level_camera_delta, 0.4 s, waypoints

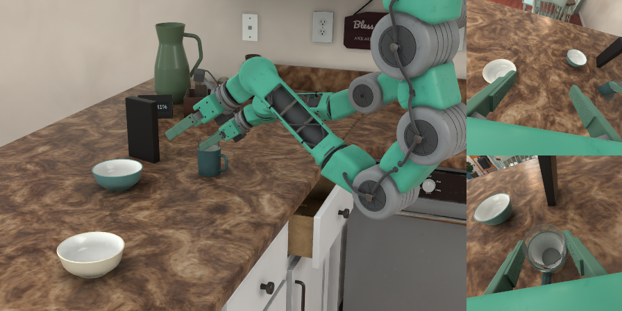R -89 694 2029, -78 57 27, 33 0 94, 68. L -120 480 1518, -71 60 37, 46 0 89, 104. Base. Camera 798, 0 34 94, 100 1 0

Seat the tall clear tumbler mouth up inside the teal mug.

R501501499500500500535 L500501500 B500500500
